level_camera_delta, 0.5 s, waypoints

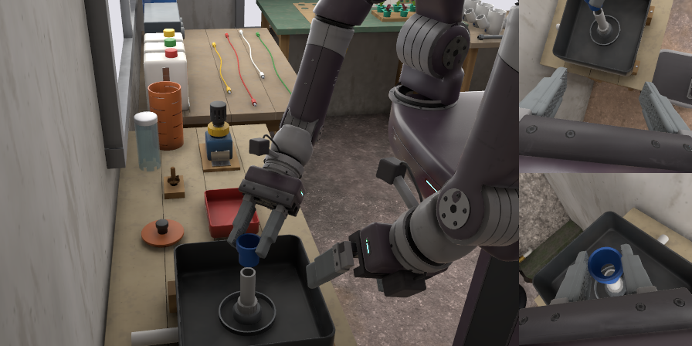R -4 542 684, -39 59 -71, -88 0 48, 40. L 127 461 519, -39 79 47, 92 29 27, 94. Base. Camera 729, 1 51 86, 100 -2 0

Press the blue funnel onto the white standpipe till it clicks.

R498523499500500500460 L500500500500500500500 B500500500
